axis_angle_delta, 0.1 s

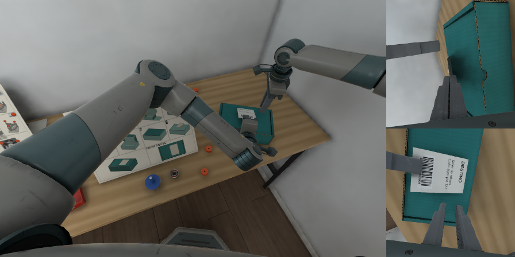R 686 -254 929, 4 0 -100, 99 -11 5, 19. L 620 -173 924, 91 -15 -39, -39 4 -92, 0. Base. Head 5 53. Camera 130 5 1487, 59 5 -80, 9 -100 0

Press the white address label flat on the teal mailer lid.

right position: 0.5 4.8 -1.5; rotation: -0.21 0.81 -0.55 0.1
left position: -0.7 0.0 -2.0; rotation: -0.06 -1.00 -0.02 3.2; gripper: 0.1
base: 0.0 0.0 0.0
